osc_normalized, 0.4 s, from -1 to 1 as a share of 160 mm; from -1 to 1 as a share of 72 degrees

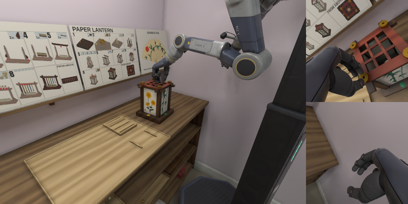R 303 -199 328, 0 0 -100, 83 -56 0, 34, tips 15 23 125, 24 71 126, 6 71 125, -10 40 67, -21 39 60. L 404 220 256, 0 0 -100, -90 -44 0, 8, tips 15 -36 124, 24 -58 125, 6 -60 125, -10 -41 65, -21 -39 59. Base. Camera -255 693 498, 76 -49 -41, -53 -85 3

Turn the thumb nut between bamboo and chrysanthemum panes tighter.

[0.000, 0.000, 0.000, 0.000, 0.000, 0.000, 0.30, 0.000, 0.000, 0.000, 0.000, 0.000, 0.000, 0.000, 0.000, 0.000, 0.000, 0.000, 0.000, 0.000, 0.000, 0.000, 0.022, 0.009, -0.038, 0.000, 0.000, 0.000, 0.31, 0.000, 0.045, 0.004, -0.001, -0.050, -0.004, 0.000, -0.040, 0.004, 0.000, 0.000, 0.008, 0.000, 0.000, 0.000, 0.000, 0.000, 0.000]
